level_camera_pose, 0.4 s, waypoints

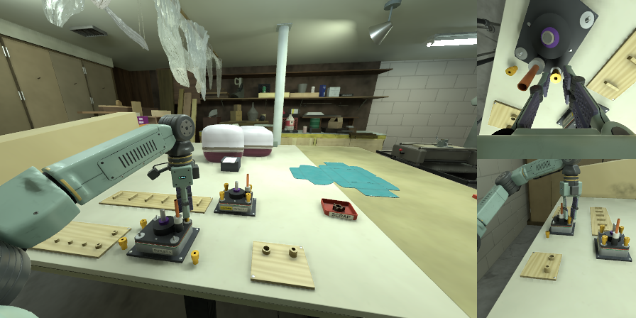R -162 283 425, 0 100 0, -36 0 93, 24. Base. Camera 376, 0 28 96, 100 0 0
R460571356500600500464500593024 B500500500

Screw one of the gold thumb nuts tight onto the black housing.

R460571356500600500427500568014
